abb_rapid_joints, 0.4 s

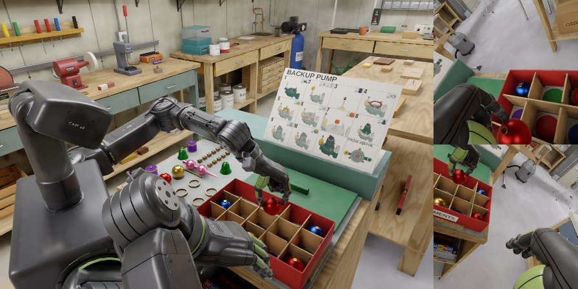R joints 145 78 -72 142 -59 108 -110, 218 -260 1124, 0 0 -100, 100 0 0, 96, tips 15 -12 123, 21 106 124, 4 106 125, -13 107 122, -28 104 102. L joints 104 18 -88 97 74 -71 61, 494 -51 1005, -4 -5 -100, -92 40 1, 27, tips 15 -18 124, 15 -75 125, 6 -44 67, -10 -41 59, -22 -41 54. Torso joints 344. Base. Camera 72 -526 1531, 41 77 -48, 87 -49 -3
T_ROB_R: MoveAbsJ [144.6,78.2,-71.8,142.3,-58.6,107.9,-110.3], vmax, fine, tool0;
T_ROB_R: g_MoveTo 96.0;
T_ROB_R: Set_thumb [14.9,-12.0,123.1];
T_ROB_R: Set_index [21.1,105.7,124.2];
T_ROB_R: Set_middle [3.9,106.3,125.3];
T_ROB_R: Set_ring [-12.5,106.7,121.6];
T_ROB_R: Set_little [-28.2,104.4,102.2];
T_ROB_L: MoveAbsJ [103.5,18.5,-88.3,97.4,74.4,-71.5,60.9], vmax, fine, tool0;
T_ROB_L: g_MoveTo 26.7;
T_ROB_L: Set_thumb [15.0,-18.2,124.1];
T_ROB_L: Set_index [15.3,-75.3,125.2];
T_ROB_L: Set_middle [6.3,-44.4,66.6];
T_ROB_L: Set_ring [-10.4,-41.5,59.3];
T_ROB_L: Set_little [-21.7,-40.9,53.8];
Set_torso [343.8];
Set_base [0.0,0.0,0.0];

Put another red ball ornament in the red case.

T_ROB_R: MoveAbsJ [144.7,77.8,-71.8,142.2,-58.5,107.8,-110.0], vmax, fine, tool0;
T_ROB_L: MoveAbsJ [97.6,10.9,-91.6,91.7,66.8,-67.8,64.5], vmax, fine, tool0;
T_ROB_L: g_MoveTo 11.4;
T_ROB_L: Set_thumb [15.8,-23.6,123.6];
T_ROB_L: Set_index [15.8,-69.9,124.5];
T_ROB_L: Set_middle [6.4,-44.5,66.6];
T_ROB_L: Set_ring [-10.6,-41.7,59.2];
T_ROB_L: Set_little [-21.1,-40.5,54.0];
Set_base [0.0,-0.2,0.0];
